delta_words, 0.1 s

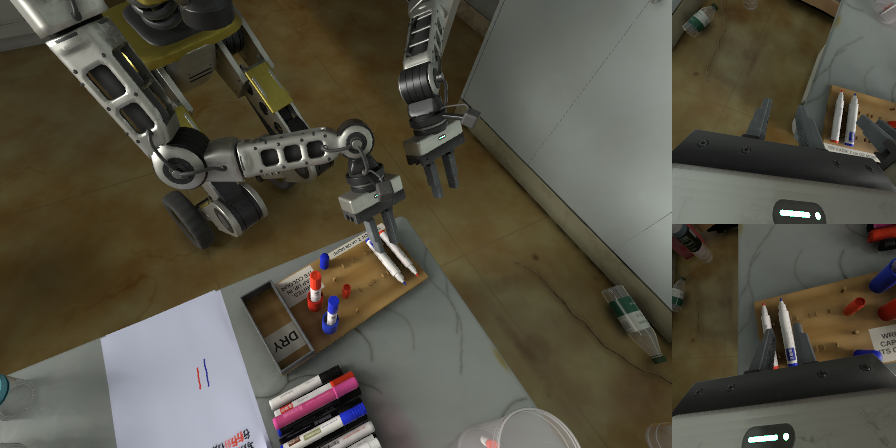R 123 597 337, 35 78 -52, -83 0 -56, 25. L 247 561 448, 38 77 -51, -80 0 -60, 34. Base. Camera 670, 4 85 53, 100 -4 0

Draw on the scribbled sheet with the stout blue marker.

R right 7 down 27 near 11 tipaway 0 L right 0 B500500500
